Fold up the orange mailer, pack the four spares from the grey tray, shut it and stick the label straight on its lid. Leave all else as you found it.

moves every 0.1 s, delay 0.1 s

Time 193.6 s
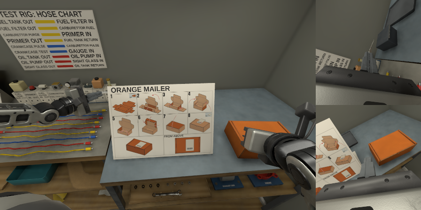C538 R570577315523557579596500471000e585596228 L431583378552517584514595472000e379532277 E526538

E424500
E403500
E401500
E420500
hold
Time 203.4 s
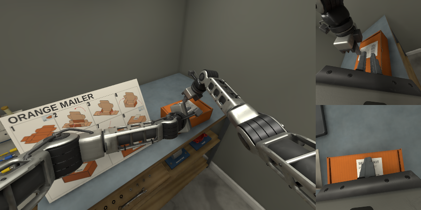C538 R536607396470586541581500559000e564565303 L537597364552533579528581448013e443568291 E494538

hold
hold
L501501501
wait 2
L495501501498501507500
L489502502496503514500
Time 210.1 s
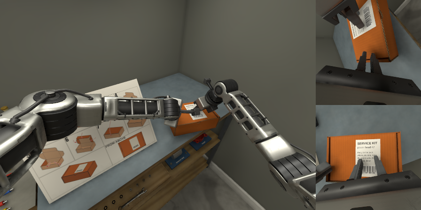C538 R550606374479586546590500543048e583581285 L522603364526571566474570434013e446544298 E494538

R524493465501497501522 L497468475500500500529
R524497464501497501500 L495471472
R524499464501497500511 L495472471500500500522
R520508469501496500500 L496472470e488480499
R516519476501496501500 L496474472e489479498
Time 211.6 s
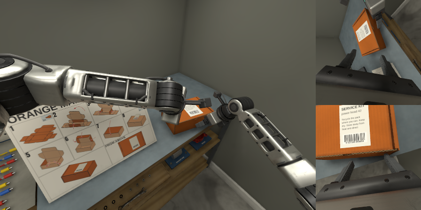C538 R557617365473585546587500550088e593587272 L519579344526571565474570434070e434528299 E494538

R488499520
R488500521
R488500521
R488499519
R493499512
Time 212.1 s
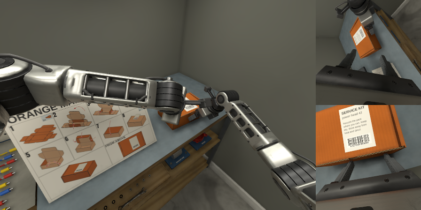C538 R550617377473585546587500550089e584584282 L519579344526571565474570434070e434528299 E494538

hold
hold
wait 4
L500500499
hold
hold
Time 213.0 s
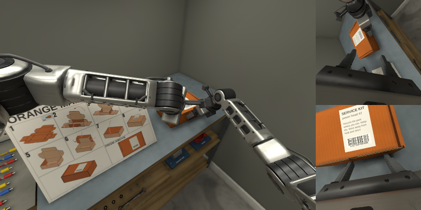C538 R549617379473584546587500550088e582583284 L519579344526571565474570434070e434528299 E494538

hold
R510491487
R520480475
R523471476
R520465483
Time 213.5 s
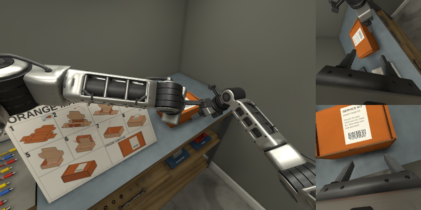C538 R555611372474584547587500550088e587584280 L519579344526571565474570434070e434528299 E494538

R518462488
R518460490
R519459491
R517462492
R510477496
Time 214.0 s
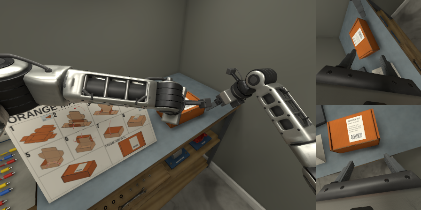C538 R565589366473584547587500550088e597577279 L519579344526571565474570434070e434528299 E494538

R503493499
hold
hold
hold
hold
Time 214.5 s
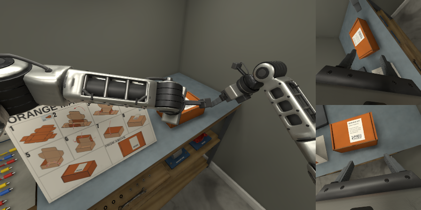C538 R567586365473584546587500550088e599575279 L519579344526571565474570434070e434528299 E494538

hold
hold
hold
hold
hold
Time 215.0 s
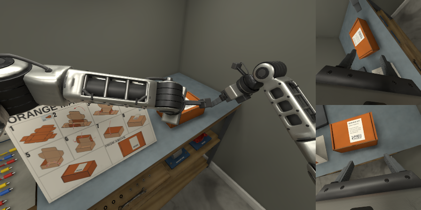C538 R567586365473584546587500550088e599575279 L519579344526571565474570434070e434528299 E494538

done
